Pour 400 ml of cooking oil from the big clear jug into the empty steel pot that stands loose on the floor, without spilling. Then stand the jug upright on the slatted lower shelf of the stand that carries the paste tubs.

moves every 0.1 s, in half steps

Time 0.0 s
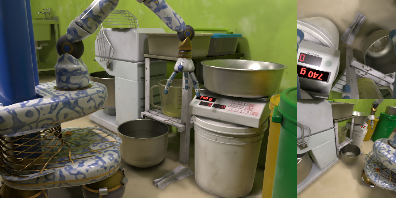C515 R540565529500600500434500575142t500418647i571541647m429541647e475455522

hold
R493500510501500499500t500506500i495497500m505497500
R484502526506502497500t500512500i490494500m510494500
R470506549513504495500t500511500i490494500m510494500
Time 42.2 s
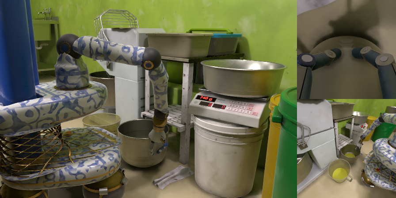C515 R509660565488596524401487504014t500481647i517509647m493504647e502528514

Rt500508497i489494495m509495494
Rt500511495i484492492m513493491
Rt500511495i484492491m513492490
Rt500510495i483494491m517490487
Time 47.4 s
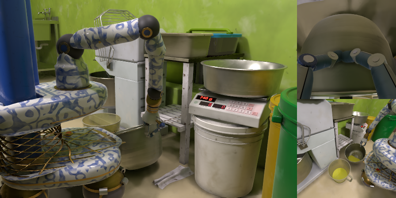C515 R501629553489598517401491488004t500486644i505495639m491504647e498493511

R495408514484486491500t500518490m529485477
R488412516487488493500
R486408515487490493500e438410566
R482414516487492493500e436428571
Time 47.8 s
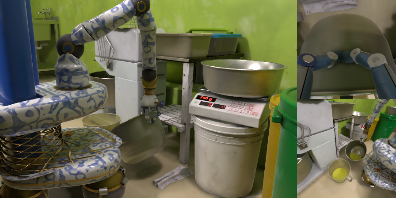C515 R502611556502600501402502483004t500487644i505496639m492505646e487470535

R478416520486492492500e446446537
R474422519486494492500e455460507
R474418525486496489500e452462501
R470420529486498489500e451470503
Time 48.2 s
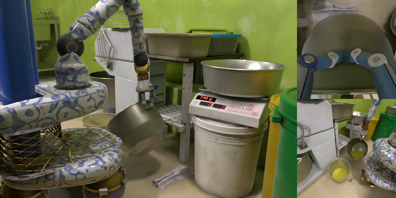C515 R498595561515598487403511478003t500488643i506496639m493506646e471457546

R467422529486500489500e453474506
R464424535486500489500m528482477e454482511
R462428538487500490500e457488514
R460432542488500489500e460494520
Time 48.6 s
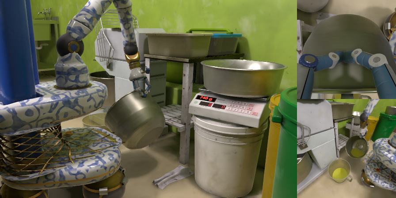C515 R492581567526593473405520477001t500489643i505497640m493506647e460450550

R458436545488500489500e463500525
R455440548488500489500m527481475e466508531
R452444551488500489500m527482476e467514535
R449448554490500490500e471518539
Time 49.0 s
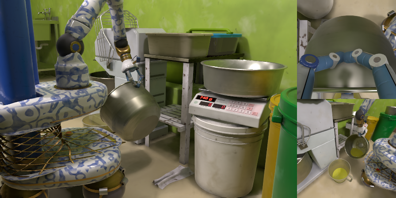C515 R483570576535586463407526474001t500490643i505498639m493506647e453448555

R452466554481500485500e476522546
R452472554483500486500m528481475
R458476545488500492500
R501500496500500500500t500513492
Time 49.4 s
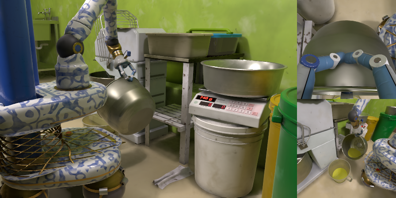C515 R473565587542578454409531471000t500491643i505500640m492506648e448452564

Rm529482474
hold
R499488501
Rt500512492i485495489
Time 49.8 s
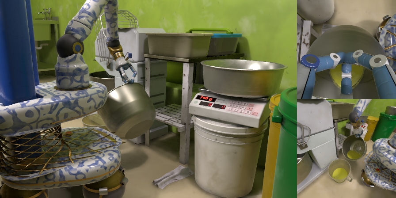C515 R476567584541580455409530471002t500491643i505500640m488507649e450453563

hold
Ri485494489
Rt500513492
hold
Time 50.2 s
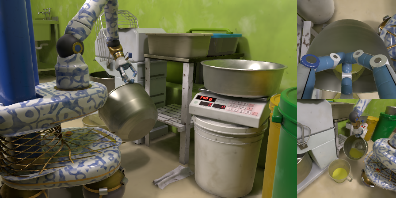C515 R476567584541579455409531471001t500491643i505500640m489507649e450452563

R500492500
R503494497
R505500491i484493489
R510506487
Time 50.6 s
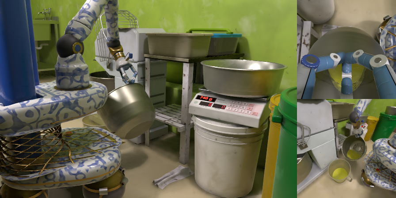C515 R477568583541580455409531472002t500491643i505500640m489507649e450453563

R512516484
R512528484
R510540487
R510550490
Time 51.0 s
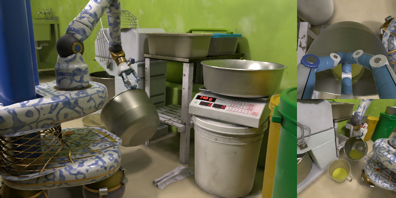C515 R480576580541579455409531472001t500491643i505500640m489507649e454456566

R505556494
R501560499
R497558500
R494556503
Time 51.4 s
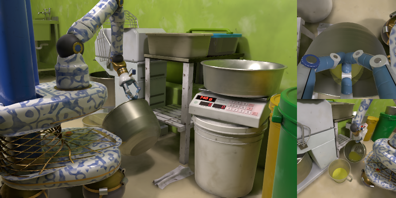C515 R481590579541579455409531472001t500491643i505500640m489507649e458466574

R494550503
R496544504
R493536504501500501500
R493530504
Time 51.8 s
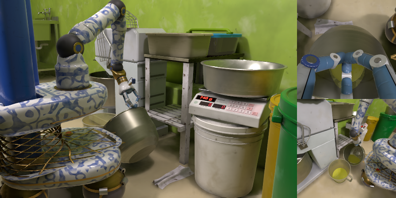C515 R480602579541580455409530472002t500491643i505500640m489507649e459476580

R494522503
R496518504
R496512504
R496510504
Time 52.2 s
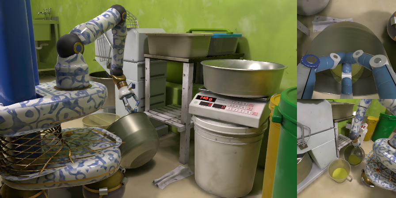C515 R480608580541580455409530472001t500491643i505500640m489507649e460481583

R496506502
R496510502
R497512500
hold
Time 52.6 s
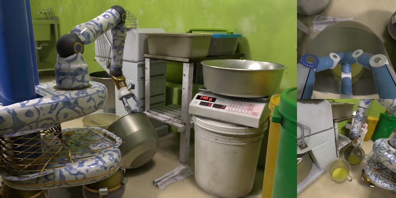C515 R480608580541579455409531472001t500491643i505499639m490506648e460482584

R500512497m531483475
hold
hold
R503512494500500503500
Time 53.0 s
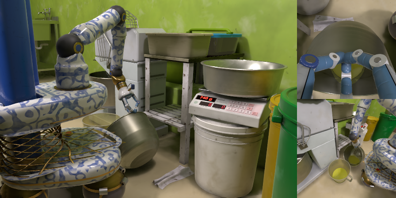C515 R480609580541580456409531472001t500490643i505499639m490505648e459482584

R507510487502500504500
R514510480504500507500
R520510472506502508500
R526512464506504508500
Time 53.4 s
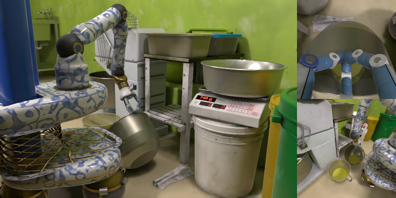C515 R482608577539582458408530474001t500490643i505499639m490505648e462479581

R531514455507504510500e540494463
R537516449510504512500e544492456
R539518446512504514500
R539520449512504514500
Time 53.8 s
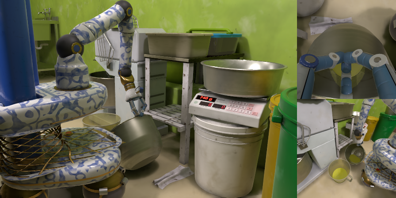C515 R490610568532587462406526479002t500490643i505498639m490505648e469476572

R538522448513502515500
R538524448515500517500
R535524448516500518500
R535526451517500516500
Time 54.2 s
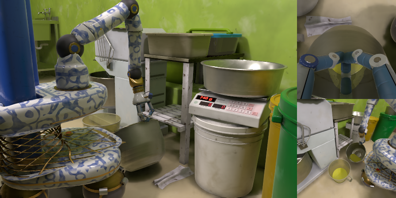C515 R498613557522593471403518483002t500490643i505498639m490505648e478475561

R535528451517498516500
R535530454517498516500
R535532454517500516500
R534534455519500515500
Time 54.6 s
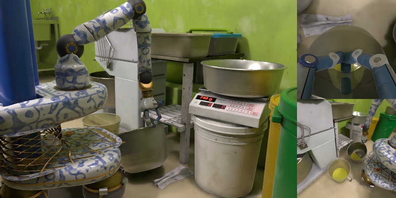C515 R506617548512598483402510485002t500490643i505498639m489505648e486476547

R534538455519498515500
R531540458519498515500
R529542461517498514500
R527542465517498514500
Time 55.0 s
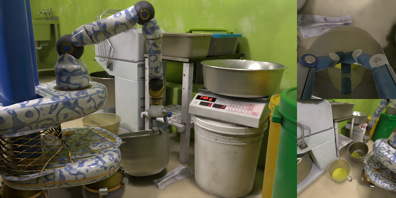C515 R513623538503600495401502486002t500490643i505498639m490505648e495483522

R526542469516498512500
R523540472516498512500
R519538477514498511500
R515536481513500510500
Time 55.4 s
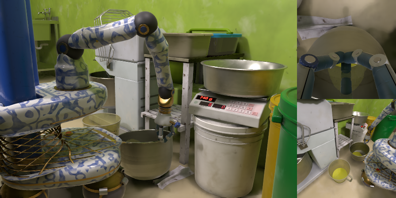C515 R518629531494600506401495485002t500490643i505498639m490505648e497496498

R512532484512500508500
R508528488510498507500
R507522493507498504500
R503516497506498503500
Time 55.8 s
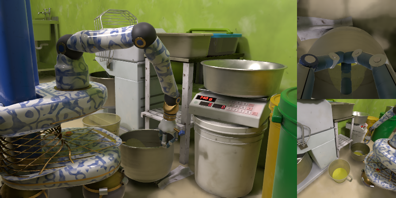C515 R521634528490599512402491485002t500490643i505498639m490505648e495505488

R501512499503498503500
hold
R497506506
hold
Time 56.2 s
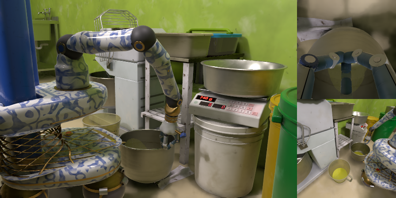C515 R522635527488598513402491485002t500490643i505498639m490505648e495507487

hold
hold
R496504504501500501500
R497506503
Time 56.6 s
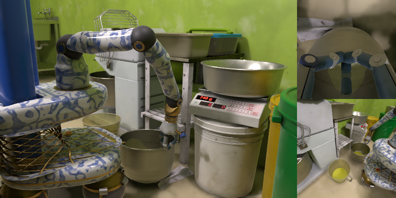C515 R522635527488598513402490485002t500490643i505498639m490505648e495507486

R499508501503498503500
R501510501503498503500m531482475
R503512500504498501500
R501512499504500501500
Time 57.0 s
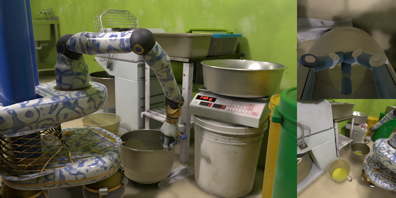C515 R522637526487598515402489484002t500490643i505498639m490505648e495510484

R501512499503500503500
R501512501503500503500
R501510501503498503500
R501512499503498503500
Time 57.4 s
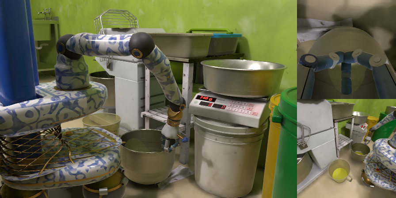C515 R523638525485597517402488484002t500490643i505498639m490505648e494513483

R503512497504498501500
R500500500500500500500
R499500504500500500500
hold
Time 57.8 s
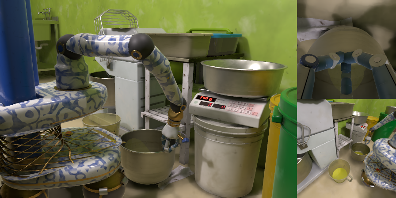C515 R523638525484597518402487484002t500490643i505499639m490506648e494514482

hold
hold
R499502501
R500500500500500500500
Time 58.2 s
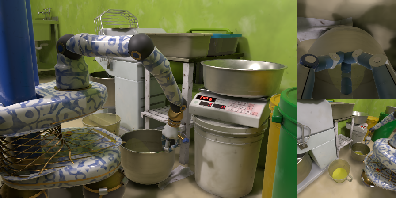C515 R523638525484597519402487484002t500490643i505499639m490506648e493514481

hold
hold
hold
hold
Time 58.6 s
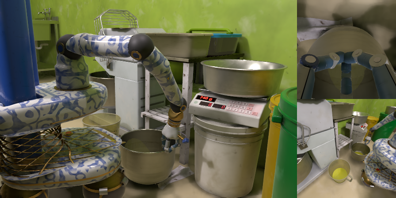C515 R523638525484597519402487484002t500490643i505499640m490506648e493514481

Rt500508496i491497495m519489488
Rt500501499i499500499m502499499
Rt500498500i501501500m499500500
Rt500497500i502502500m499500500
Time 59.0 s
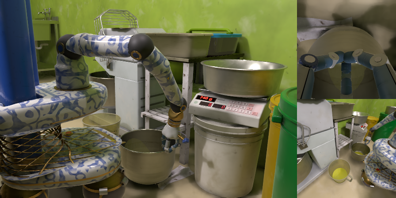C515 R523638525484597519402487484005t500488643i506499640m488507649e493514481

Ri502502500m499500499
Rt500498500i502503501m499501499
Rt500490501i510508504m492505498
Rt500484503i516513506m488508498
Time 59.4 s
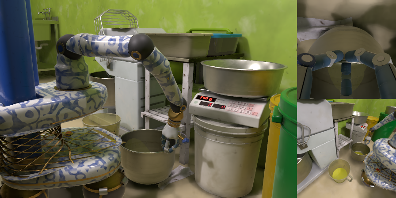C515 R523638525484597519402487484013t500484644i510502641m485508648e493514481

Rt500487503i514512506m491506499
Rt500495502i507506504m496503500
Rt500502501
hold
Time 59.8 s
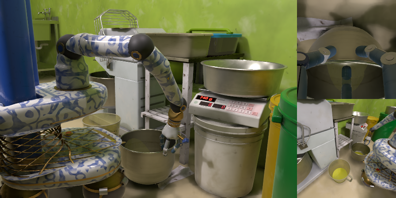C515 R523638525484597519402487484037t500473647i523513647m477513647e493514481

R500504500t500501500
R499512501501500501500
R497522503503500503500
R497530503504500501500i500501500
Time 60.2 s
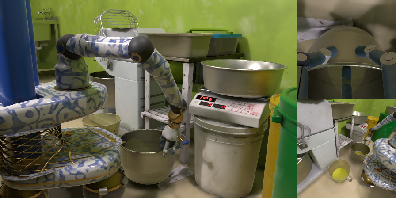C515 R523641525483597520402486484036t500474647i522512647m477513647e493517481

R497536503504500501500
R497540503
R497544503
R497544503
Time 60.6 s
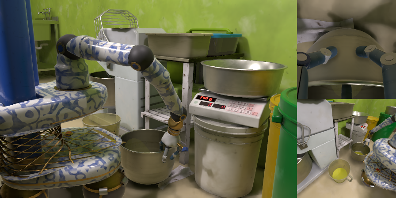C515 R523649526482596521402486484036t500474647i522513647m477513647e493525482

R496542504
R496540504
R497534503
R497524503
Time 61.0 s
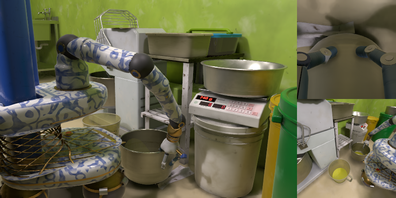C515 R522657527482596521402486484036t500474647i522513647m477513647e493532484

R499514501
R500506500
hold
hold
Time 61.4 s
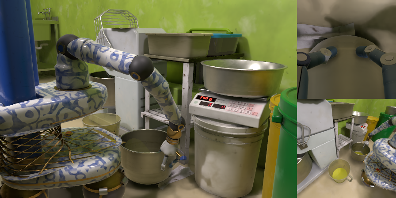C515 R522659527483596521402486484036t500474647i522513647m477513647e493534485

Rt500503500i497498500m503498500
Rt500505500i495497500m505497500
Rt500505500m505497500
Rt500505500i495497500m505497500
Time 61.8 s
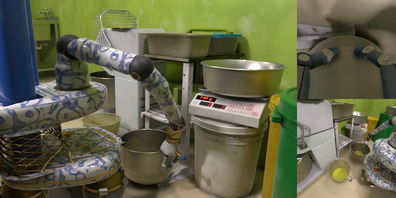C515 R522659527483596521402486484028t500478647i519511647m481511647e493534485

Rt500505500i495497500m505497500
Rt500505500i495497500m505497500
Rt500503500i499499500m506497500
Rt500500499m506497499
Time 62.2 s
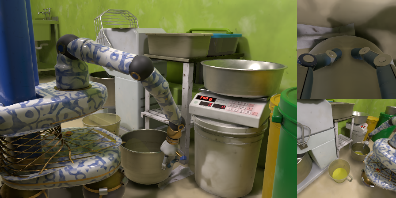C515 R522659527483596521402486484017t500482647i515508648m487508647e493534485

Ri500500499m506496499
Rm505496499
Rm504497500
Rm504498500
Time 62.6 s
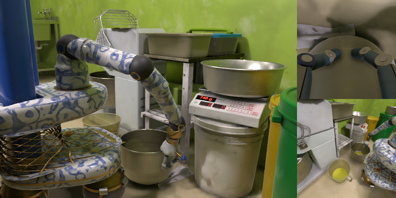C515 R522659527483596521402486484013t500482646i516508647m493504647e493534485

Rt500503499i494497498m504498498
Rt500509496i487493493m510494492
Rt500510495i485492492m511493491
Rt500511495i485494492m514492490
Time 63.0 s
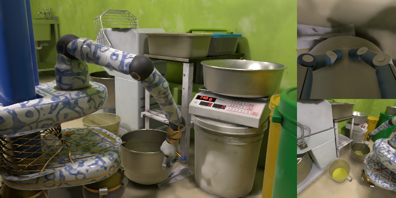C515 R522659527483596521402486484006t500485645i512503645m495502645e493534485

Rt500511495i484496492m517490487
Rt500512494i482497490m520489484
Rt500514492i480496488m522487481
Rt500515491i478495486m525485478
